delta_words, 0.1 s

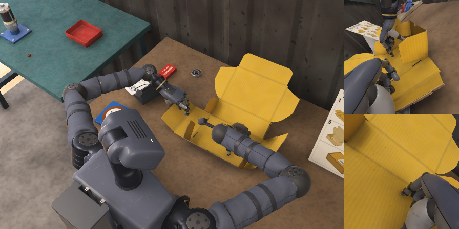R 126 1355 960, 3 100 4, 64 -5 77, 60, tips 5 -10 122, 14 85 128, 7 45 63, -10 43 56, -22 42 51. L -86 1340 1106, 27 94 -20, -76 34 56, 30, tips 16 -16 107, 16 -78 108, 6 -44 74, -10 -40 66, -22 -39 59. Base. Camera 1370, -7 77 64, 100 9 0

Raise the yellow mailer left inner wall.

R right 1 down 22 near 1 tipnear 1 tipleft 1 close 15t510521505i502495500m500500500r500500500l501499501 L right 16 up 23 near 7 tipaway 0 close 1t500500499i500500500m500500500r500500500l500500500 B500500500
